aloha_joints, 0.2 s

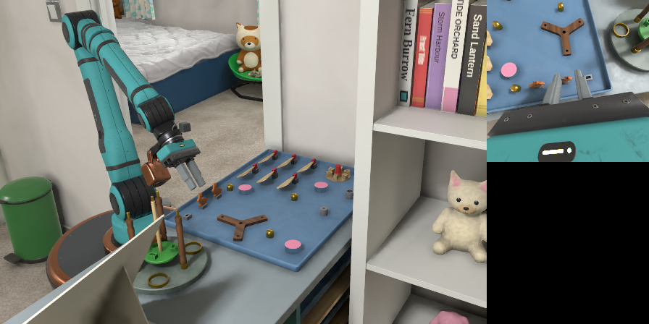R joints 24 -28 140 14 26 145, 471 -160 859, 66 -18 -73, -6 -98 19, 26. Camera 1266 -1148 1494, -49 76 -42, 85 52 -6
[0.426, -0.484, 2.442, 0.249, 0.446, 2.522, 0.24]

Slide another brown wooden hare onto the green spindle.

[0.424, -0.475, 2.462, 0.261, 0.418, 2.509, 0.20]
